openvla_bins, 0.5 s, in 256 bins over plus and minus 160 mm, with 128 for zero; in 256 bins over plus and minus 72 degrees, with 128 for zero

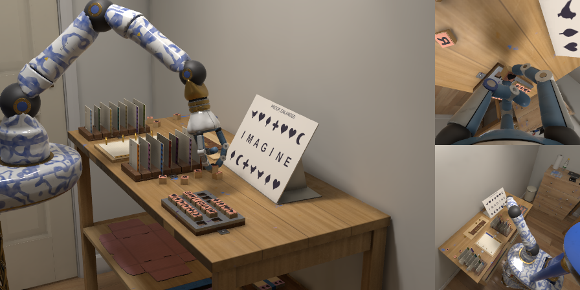R -18 52 1759, 20 98 7, 64 -8 -76, 28, tips 0 28 103, 17 8 146, -17 8 146. Base. Camera 679, 0 -95 -31

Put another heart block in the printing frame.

125 175 71 126 149 131 23 128 128 128 128 128 128 128 128 128 128 128 128
